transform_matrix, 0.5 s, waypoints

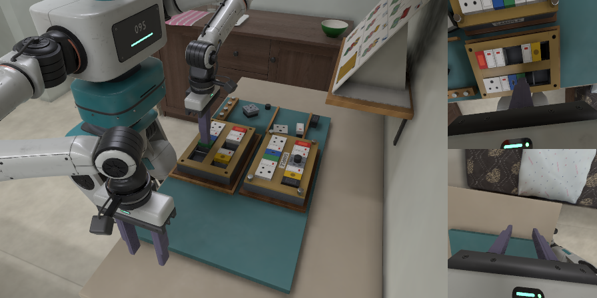R 407 -427 102, 1 0 -100, -100 -3 -1, 56. L 341 -33 84, 0 0 -100, 3 -100 0, 0. Base. Camera 683 -689 658, -30 71 -64, 92 39 0
right matrix: 0.029 -1.000 0.007 0.407 -1.000 -0.029 0.001 -0.427 -0.001 -0.007 -1.000 0.102; gripper: 0.056
left matrix: 0.999 0.031 0.005 0.341 0.031 -1.000 0.001 -0.033 0.005 -0.001 -1.000 0.084; gripper: 0.000
base: 0.000 0.000 0.000

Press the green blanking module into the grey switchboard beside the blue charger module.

right matrix: 0.029 -1.000 0.004 0.408 -1.000 -0.029 0.002 -0.427 -0.002 -0.004 -1.000 0.101
left matrix: 0.995 0.103 -0.001 0.345 0.103 -0.995 0.006 -0.008 -0.001 -0.006 -1.000 0.100; gripper: 0.040
